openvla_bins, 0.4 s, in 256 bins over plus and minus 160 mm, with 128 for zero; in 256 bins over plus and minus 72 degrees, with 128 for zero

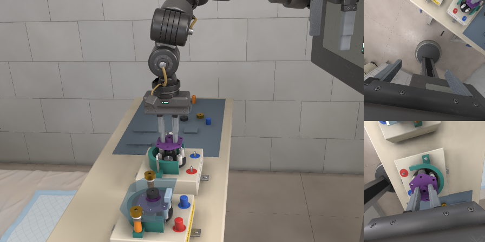R -32 42 1115, 4 91 42, -99 -2 14, 21. L 292 -169 862, 4 91 42, -18 -41 90, 110. Base. Camera 623, -4 -91 -42

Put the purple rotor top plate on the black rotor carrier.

128 130 129 128 128 128 0 128 128 128 128 128 128 255 128 128 128
